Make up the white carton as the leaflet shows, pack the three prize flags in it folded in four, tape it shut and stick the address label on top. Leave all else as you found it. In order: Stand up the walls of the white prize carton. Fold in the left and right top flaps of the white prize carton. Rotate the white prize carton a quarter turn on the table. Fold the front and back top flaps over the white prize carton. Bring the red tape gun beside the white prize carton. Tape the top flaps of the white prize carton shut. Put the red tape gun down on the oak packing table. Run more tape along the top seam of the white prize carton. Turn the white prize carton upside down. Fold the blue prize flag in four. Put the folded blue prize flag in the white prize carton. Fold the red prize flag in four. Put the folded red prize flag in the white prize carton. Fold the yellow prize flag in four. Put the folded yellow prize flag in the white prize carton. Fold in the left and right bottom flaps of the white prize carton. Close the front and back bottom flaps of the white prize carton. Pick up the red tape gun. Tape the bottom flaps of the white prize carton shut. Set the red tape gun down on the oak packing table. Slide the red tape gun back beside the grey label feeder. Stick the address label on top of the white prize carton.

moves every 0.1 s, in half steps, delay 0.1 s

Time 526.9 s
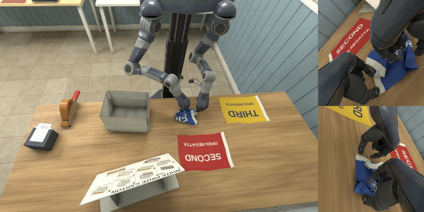C557 R547725394500600500585500448015t515525624i516566625m506543574r490540566l479539559e457687444 L571726390500600501519499598013t515473624i516433626m506457574r490460566l479461559e574696489

Rt500503500i500497500m500499500r500501500
Rt500499501i500501501r500500501
Rt500504499i500497499m500500499r500500499
R500506503t500502500i500499500m500501500r500499500 L498506504t500498500i499501500
R501520504t500501500i499500500r500501500 L498520507
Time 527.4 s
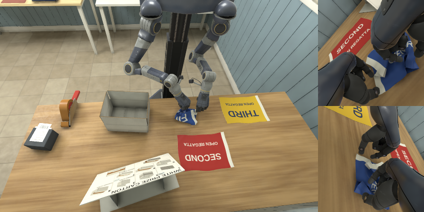C557 R547726394500600500585500448011t515528624i516565625m506543574r490540566l479539559e458687444 L572726390499600501519499598013t515473624i516433626m506457574r490460566l479461559e574696489

R501530504r500500501 L499532508
R500534503t500499500 L499536508
R500528503 L499528508
R500514503
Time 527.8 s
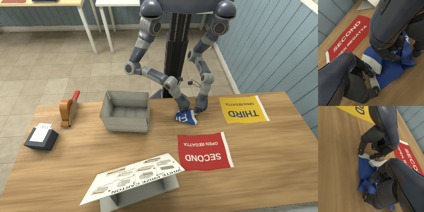C557 R547732394500600500585500447011t515529624i515565625m507544574r490540566l479539559e458688447 L571732392499600501519499598011t515471624i515434626m506457574r490460566l479461559e571695492

L501504504502500499500i500501500
Ri500501501
hold
R500504503
